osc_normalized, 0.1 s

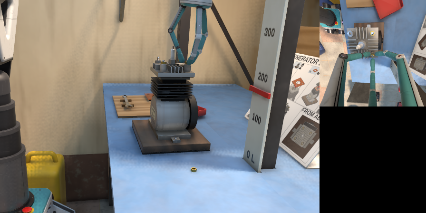R 627 -229 1013, -6 5 -100, 90 -42 -7, 18, tips 0 -15 199, 13 8 199, -13 7 199. Camera 443 -1052 1121, 13 95 -29, 99 -12 5

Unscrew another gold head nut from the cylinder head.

[0.002, 0.002, -0.003, -0.027, 0.011, -0.348, 0.79, 0.000, 0.000, 0.000, 0.000, 0.000, 0.000, 0.000, 0.000, 0.000]
